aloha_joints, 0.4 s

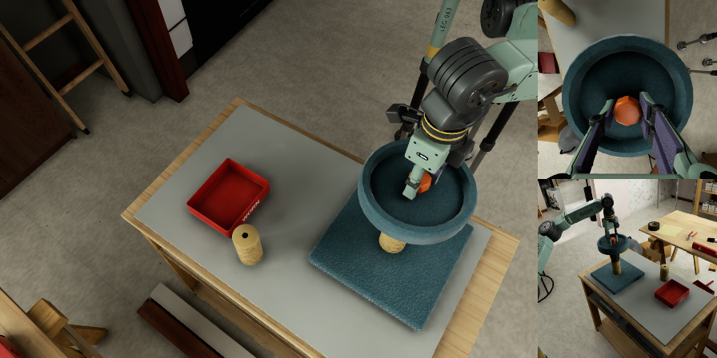R joints -26 115 80 68 70 108 63, 788 -113 308, 0 0 -100, -94 35 0, 37. Torso joints 578. Camera 1209 -169 922, -46 -26 -85, -38 92 -8
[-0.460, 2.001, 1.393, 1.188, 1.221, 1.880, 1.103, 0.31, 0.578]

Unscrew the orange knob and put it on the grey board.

[-0.471, 2.060, 1.469, 1.187, 1.143, 1.832, 0.252, 0.00, 0.578]
